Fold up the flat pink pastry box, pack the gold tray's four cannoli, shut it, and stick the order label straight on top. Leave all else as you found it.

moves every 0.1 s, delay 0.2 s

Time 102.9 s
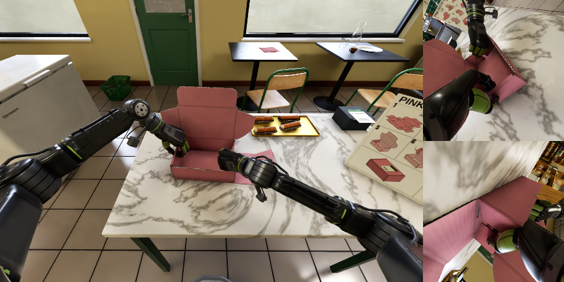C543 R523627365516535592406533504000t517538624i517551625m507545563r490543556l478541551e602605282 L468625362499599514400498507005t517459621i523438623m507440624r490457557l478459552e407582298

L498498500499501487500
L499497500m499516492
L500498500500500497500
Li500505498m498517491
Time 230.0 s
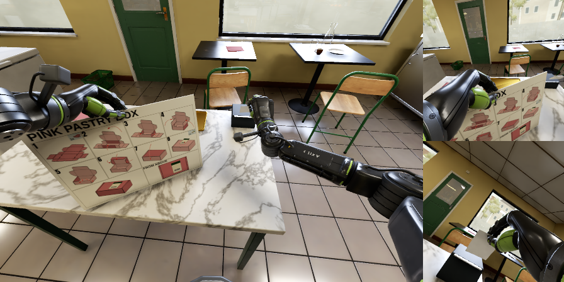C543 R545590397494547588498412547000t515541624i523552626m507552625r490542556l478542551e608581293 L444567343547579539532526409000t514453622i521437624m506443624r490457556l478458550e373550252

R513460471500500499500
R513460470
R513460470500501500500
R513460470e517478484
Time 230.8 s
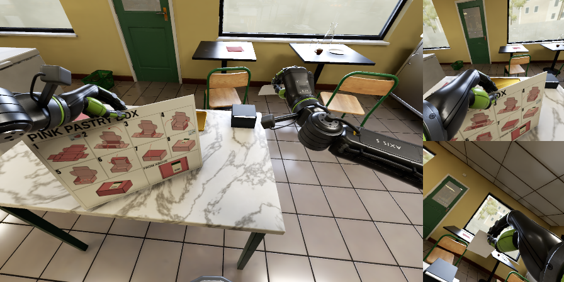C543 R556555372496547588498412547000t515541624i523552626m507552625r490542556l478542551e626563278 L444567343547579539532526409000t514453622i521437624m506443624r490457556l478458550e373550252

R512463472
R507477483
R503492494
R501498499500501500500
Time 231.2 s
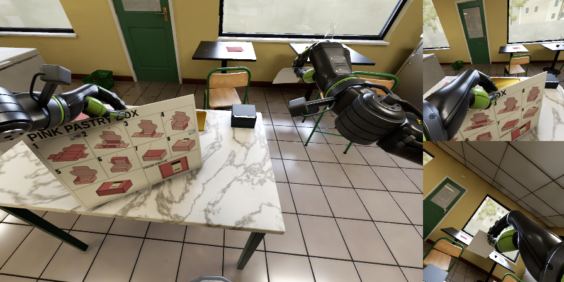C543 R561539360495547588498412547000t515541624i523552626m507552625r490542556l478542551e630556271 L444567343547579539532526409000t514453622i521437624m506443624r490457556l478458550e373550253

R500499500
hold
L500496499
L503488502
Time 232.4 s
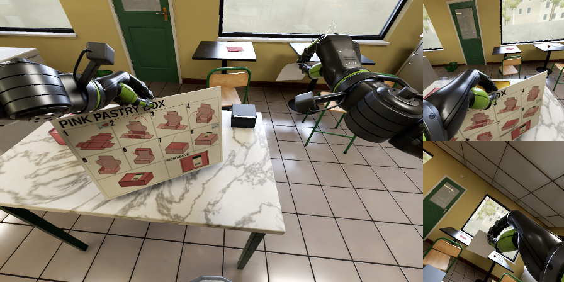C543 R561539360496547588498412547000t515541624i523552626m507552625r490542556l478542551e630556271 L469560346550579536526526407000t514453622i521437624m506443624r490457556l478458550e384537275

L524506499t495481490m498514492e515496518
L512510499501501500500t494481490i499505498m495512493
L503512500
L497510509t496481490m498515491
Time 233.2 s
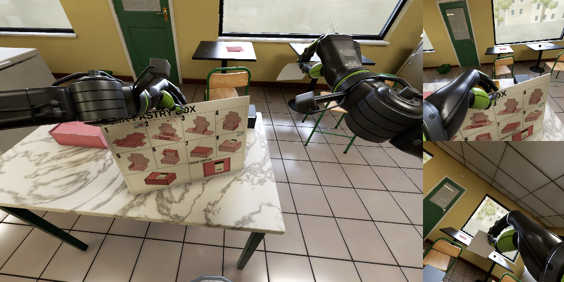C543 R561539359496547588498412547000t515541624i523552626m507552625r490542556l478542551e630556271 L482567353551579534522526406000t513453622i522437624m504443624r490457556l478458550e392538286

L495507520
L496508518
L497508518i499509497m498515492
Rt500508497i499495498m499494497r500501500 L497508517
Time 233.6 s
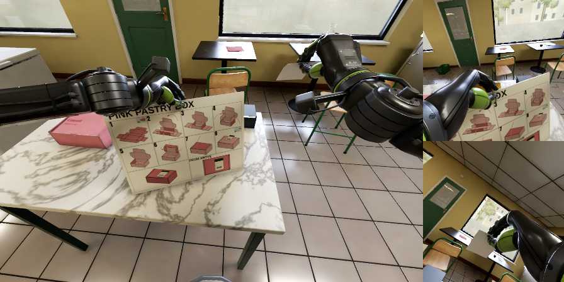C543 R561539359496547588498412547000t515541624i523552626m507552625r490542556l478542551e630556271 L480570363551579533521526406000t515453622i523435625m507443625r490457556l479458550e393540288

L497508515
L499505508t496483491i500512496m501516490
hold
R500499498
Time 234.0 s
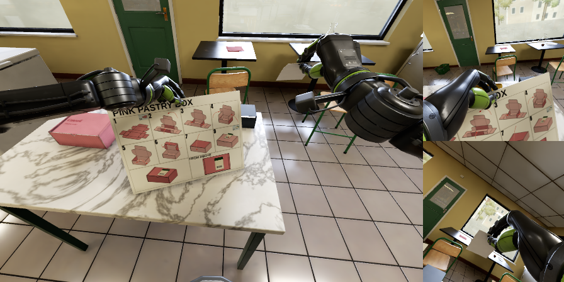C543 R561539359496547588498412547000t515540624i523551625m506551625r490543556l478542551e630556271 L478574370551579533522526406000t514453622i522433625m504443625r490457556l478458550e394541290

Lt494483491m497515491
Lt496487494i499509497m497511494
Lt498496498i499503499m499504498
Lt500501500i500499500m500499500
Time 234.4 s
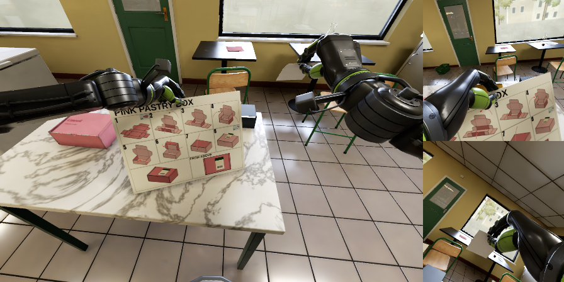C543 R561539359496547588498412547000t515540624i523551625m506551625r490543556l478542551e630556271 L478574370551580533522526406000t516453622i524434625m509442625r490457556l479458550e394541290

Lt500504500i500497500m501497500
Lt500506501i500495500m501495500
L500499498500500499500t499521501i500488500m500488499r500502503l500502504
Lt499519502i500492500m500488499r500501503
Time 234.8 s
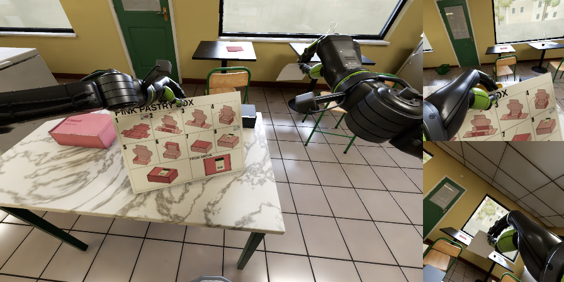C543 R561539359496547588498412547000t515540624i523551625m506551625r490543556l478542551e630556271 L478574370551579534522526406007t517456622i524430625m509438626r490457556l478458550e394542290

L499498499i500499500m499490499r500502506l501502506
Lt499506501i500506500m498495500r500501504l500501503
Li500508500m497499500
Lm497501500r500500502l500500502
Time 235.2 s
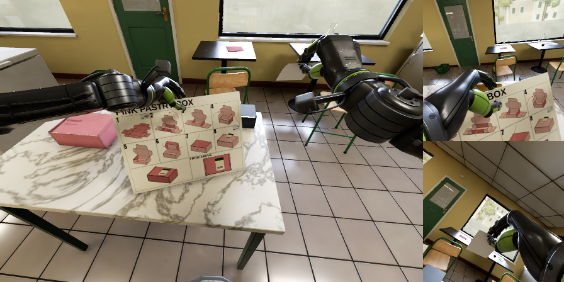C543 R561539359496547588498412547000t515540624i523551625m506551625r490543556l478542551e630556271 L478574370551579533522526406035t515475624i524425625m508425625r490459562l479461556e394542290

Lm498503500r500500502
Li500503500m500504500
Li500503500m501504501r500500502l500500502
Lm501503500
L500498499i499503499m501503500
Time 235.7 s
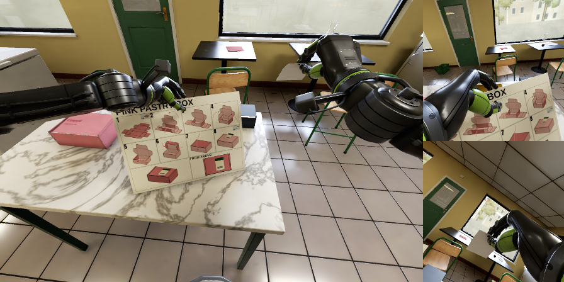C543 R561539359496547588498412547000t515540624i523551625m506551625r490543556l478542551e630556271 L478574370551579534522526406033t515476625i524429626m506428626r490459565l478461559e394542290

L500495501i499503499r500501501
L498487505i499503499m500503499
L495480508501501501500i500501500
L487478503501503504500i500499501m500501500e496487492
L476480495502506508500m500499501e488487483
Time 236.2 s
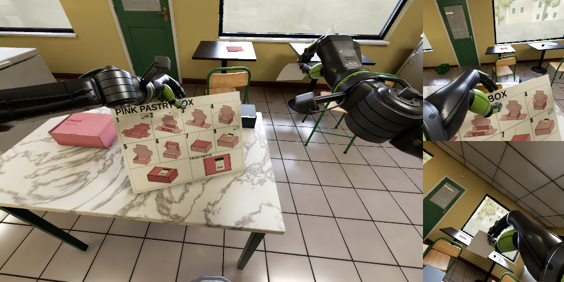C543 R561539359496547588498412547000t515540624i523551625m506551625r490543556l478542551e630556271 L477570372551579533522526406030t515476625i523432625m506431625r490460566l478461559e395540290

L465483484503509511500i500499500m500499500e478493472
L458486476504511514500m500499500e473499465
L455487472504512516500e473503462
L455488472504513516500i500499500e476506462
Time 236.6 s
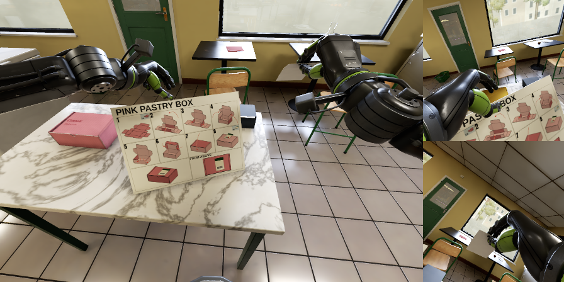C543 R561539359496547588498412547000t515540624i523551625m506551625r490543556l478542551e630556271 L465563368544584531507531405030t515476625i523431626m506431625r490460566l478461559e386536278

L456489473504513516500
L456489474503513516500
L458491476503514514500
L460495478503516512500
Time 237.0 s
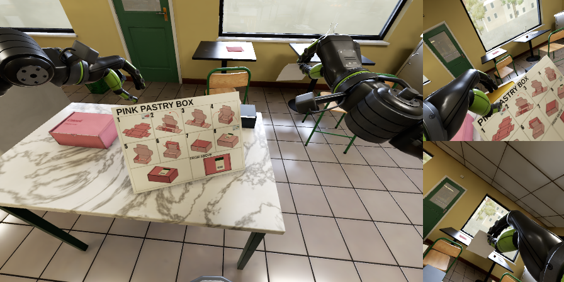C543 R561539359496547588498412547000t515540624i523551625m506551625r490543556l478542551e630556271 L445558356529591530481536409031t515476625i523430625m506430625r490460566l478461559e377541262

L462499481503519510500
L465504485503522507500
L470509490502525504500
L473513494501527502500
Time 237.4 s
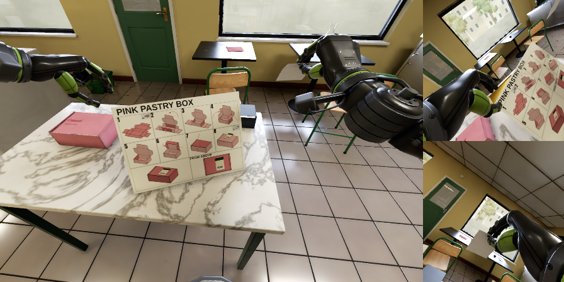C543 R561539360496547588498412547000t515540624i523551625m506551625r490543556l478542551e630556271 L430557348521593529457536417031t515476625i523430625m506430625r490460566l478461559e373546254

L474515496501529500500
L477513497501528499500
L487508498501518499500
L497502498
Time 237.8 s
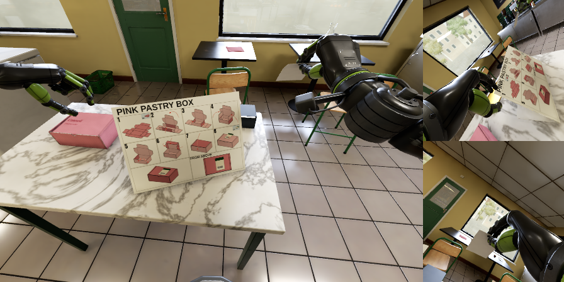C543 R561539360496547588498412547000t515540624i523551625m506551625r490543556l478542551e630556271 L416563344530593521425537445031t515476625i523430625m506430625r490460566l478461559e373549255

hold
hold
hold
hold
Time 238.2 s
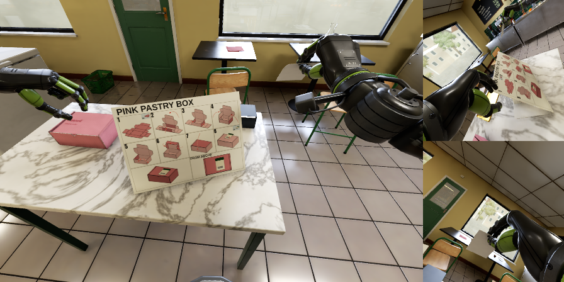C543 R561539359496547588498412547000t515540624i523551625m506551625r490543556l478542551e630556271 L414564344533593518420538454031t515476625i523430625m506430625r490460566l478461559e374549256

hold
B500504500
B501510499
B502517498
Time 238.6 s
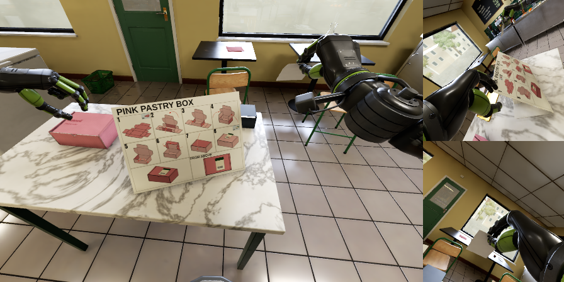C543 R561539360496547588498412547000t515540624i523551625m506551625r490543556l478542551e630556271 L413564344533593518420537454031t515476625i523430625m506430625r490460566l478461559e373549256

B503522498
B503527498
B504531498
B504536498
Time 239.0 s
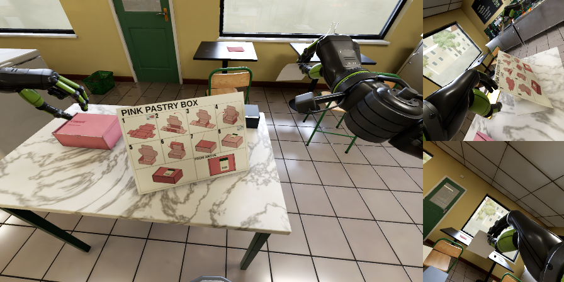C543 R561539360496547588498412547000t515540624i523551625m506551625r490543556l478542551e628556272 L413564344533593518420537454031t515476625i523430625m506430625r490460566l478461559e372549256

B505541497
B505545496
B506549496
B506553497
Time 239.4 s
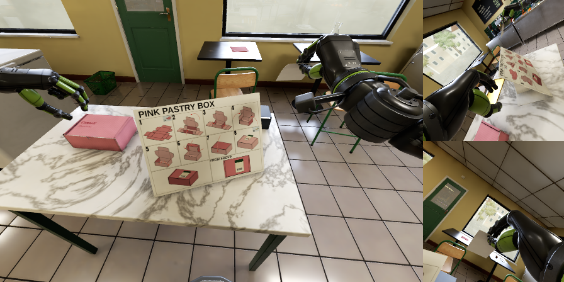C543 R561539360496547588499412547000t515540624i523551625m506551625r490543556l478542551e627556271 L413564344532593518420537454031t515476625i523430625m506430625r490460566l478461559e370549257

B506556496
B507558496
B508560495
B507562495
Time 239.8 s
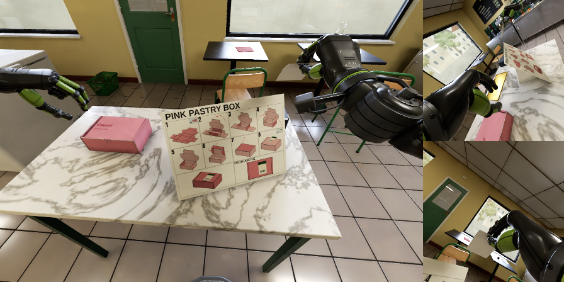C543 R561539360496547588498412547000t515540624i523551625m506551625r490543556l478542551e627556272 L414564344533593518420537454031t515476625i523430625m506430625r490460566l478461559e370549257

B507564495
B508565495
B508565495
B508565495
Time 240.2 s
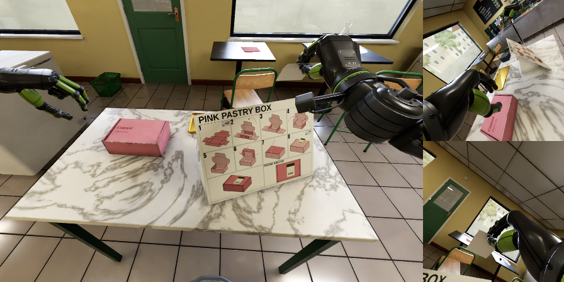C543 R561539360496547588498412547000t515540624i523551625m506551625r490543556l478542551e627556272 L413564344533593518420537454031t515476625i523430625m506430625r490460566l478461559e370549257

B508566495
B507565495
B507563496
B507561496
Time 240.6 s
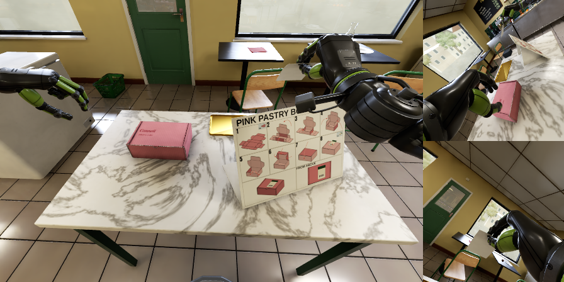C543 R561539360496547588498412547000t515540624i523551625m506551625r490543556l478542551e627556271 L414564344533593518420537454031t515476625i523430625m506430625r490460566l478461559e370549257

B507558496
B507556495
B507553496
B506550496
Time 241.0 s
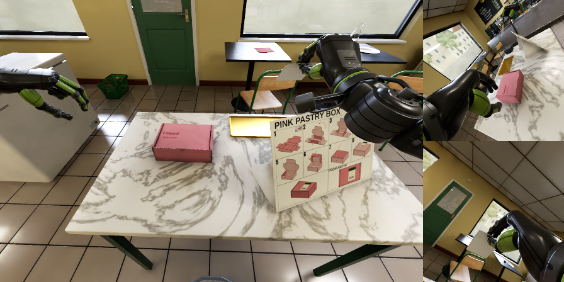C543 R561539360496547588498412547000t515540624i523551625m506551625r490543556l478542551e628556271 L414564344533593518420538454031t515476625i523430625m506430625r490460566l478461559e371549257

B505546497
B504542497
B504537497
B504533497
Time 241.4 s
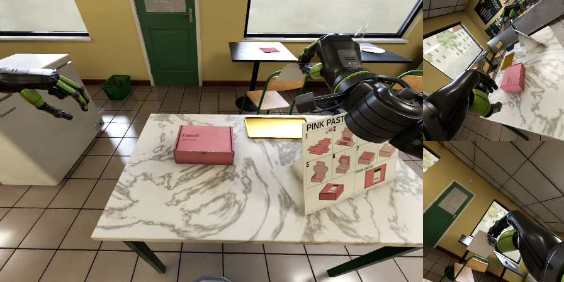C543 R561539359496547588498412547000t515540624i523551625m506551625r490543556l478542551e629556271 L414565344533593518420538454031t515476625i523430625m506430625r490460566l478461559e372549256

B503528498
B503522499
B502517499
B501512499
